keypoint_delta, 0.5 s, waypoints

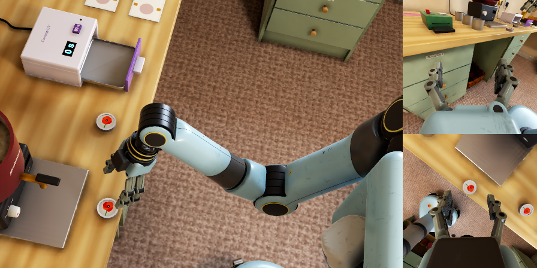R -51 1102 439, -33 92 -19, -49 1 87, 72. L 2 1220 -38, -67 14 73, 73 -9 68, 104. Camera 1997, 11 88 46, 99 -12 0

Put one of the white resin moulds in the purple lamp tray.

R500542500497501504501500496 L500543500
